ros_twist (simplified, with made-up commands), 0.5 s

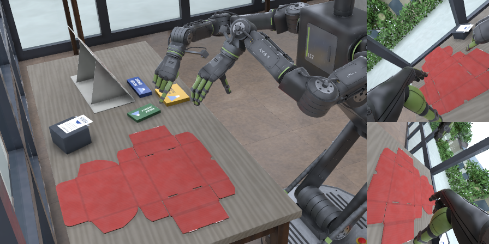R 620 -194 194, 35 -9 -93, 53 84 12, 67, tips 15 -10 124, 15 101 125, 6 44 75, -10 40 67, -21 39 60. L 541 48 292, 0 0 -100, -100 0 0, 96, tips 15 12 123, 21 -106 124, 4 -106 125, -13 -107 122, -28 -104 102. Base. Camera 1037 1166 975, -28 -80 -54, -93 37 -7

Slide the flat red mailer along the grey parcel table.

right_twist: {linear: {x: -0.002, y: -0.001, z: -0.176}, angular: {x: 0.00, y: 0.00, z: 0.00}}
right_gripper: {position: 0.034}
right_thumb: {thumb_x: 0.001, thumb_y: 0.037, thumb_z: -0.027}
right_index: {index_x: 0.001, index_y: -0.030, index_z: -0.028}
right_middle: {middle_x: 0.000, middle_y: 0.000, middle_z: 0.000}
right_ring: {ring_x: 0.000, ring_y: 0.000, ring_z: -0.002}
right_little: {little_x: 0.000, little_y: 0.000, little_z: 0.000}
left_twist: {linear: {x: 0.163, y: -0.007, z: -0.032}, angular: {x: 0.22, y: -0.26, z: -0.78}}
left_gripper: {position: 0.096}
left_thumb: {thumb_x: 0.000, thumb_y: 0.000, thumb_z: 0.000}
left_index: {index_x: 0.000, index_y: 0.000, index_z: 0.000}
left_middle: {middle_x: 0.000, middle_y: 0.000, middle_z: 0.000}
left_ring: {ring_x: 0.000, ring_y: 0.000, ring_z: 0.000}
left_little: {little_x: 0.000, little_y: 0.000, little_z: 0.000}
cmd_vel: {linear: {x: 0.000, y: 0.000}, angular: {z: 0.000}}
